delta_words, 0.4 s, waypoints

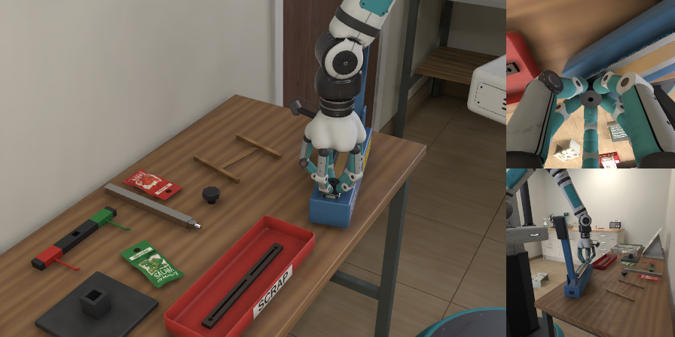R 130 642 940, 0 100 0, 98 0 -21, 22, tips 0 -19 146, 18 -6 145, 11 16 146, -11 15 145, -18 -6 146. Base. Camera 731, -1 54 84, 100 3 0

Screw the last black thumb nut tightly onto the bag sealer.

R left 1 up 1 cw 31 close 15t500505498i491503495m495491495r504493496l509503496 B500500500
